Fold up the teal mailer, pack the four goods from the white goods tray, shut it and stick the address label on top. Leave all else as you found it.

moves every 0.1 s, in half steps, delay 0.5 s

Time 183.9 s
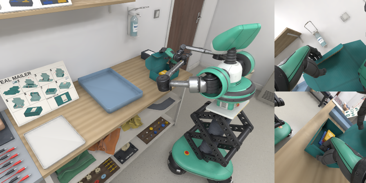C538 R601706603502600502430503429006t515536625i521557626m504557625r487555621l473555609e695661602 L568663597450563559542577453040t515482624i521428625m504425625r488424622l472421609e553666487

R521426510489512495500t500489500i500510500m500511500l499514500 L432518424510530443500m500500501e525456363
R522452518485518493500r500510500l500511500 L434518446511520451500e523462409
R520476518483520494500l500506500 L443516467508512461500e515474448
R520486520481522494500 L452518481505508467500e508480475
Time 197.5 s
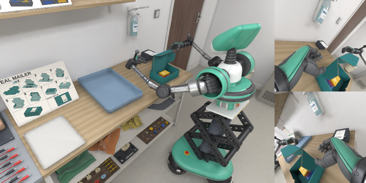C538 R597671636449538423416497554031t515524624i521570625m504570625r487570621l473573609e689679595 L526670575583539540542504410030t515476624i521430625m504430625r487429622l473427609e555678480

R474500444 L560500516498500498500
R497500444 L558500496
R505500445500502500500 L555500489500498500500
R503500447498506500500 L551500489502492500500
R500500460498522500500 L539500492502478500500t500501500
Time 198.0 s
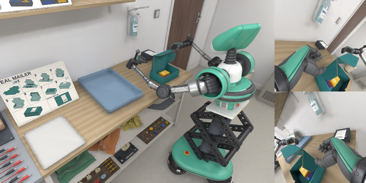C538 R594671633449538423416497554031t515524624i521570625m504570625r487570621l473573609e689679595 L529670577583539540542503409030t515476624i521430625m504430625r487429622l473427609e556679480

R501500470500536500500 L530502495500464500500
R501500474500546500500 L526500495500456498500
R500498476500550502500 L524500498500452498500
R498498476500550502500 L524500500502450500500
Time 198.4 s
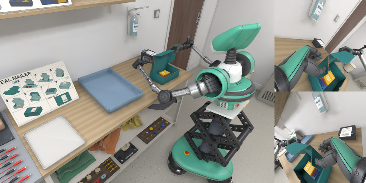C538 R593671622448538424417497555031t515524624i521570625m504570625r487570621l473573609e692686591 L540670577582539541544503410030t515476624i521430625m504430625r487429622l473427609e559686475

R494500477498550502500 L524500504502450500500
R492500477498550502500t501500501 L525500506502450500500
R490498479500546502500t501496501i501503500m500504500r500504500l500503500 L521498508502452498500t501505501i500497500m500497500r500497500l500497500
R489498491500528502500t501489501i501509500m500509501r500509500l500508500 L509498509502472498500t501512500i501491500m500491500r500492500l500492500
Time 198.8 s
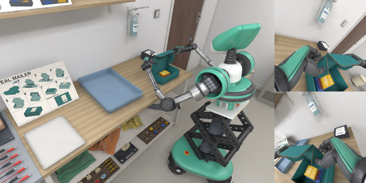C538 R592672617430538440434498575031t515524624i521570625m504570625r487570621l473573609e703694586 L546671577569538561566502425030t515476624i521430625m504431625r487429622l473427609e563694464

R490498505t502487500i501508500m500508500 L495498511t501513500i501490500
R491502515500494498500t502488500i501506500l500505500 L487500511498506500500t501512500i501492500
R491502515500486498500i500502500 L487502509498512500500i500499500
R491502511500472498500i500499500 L491502511498528502500
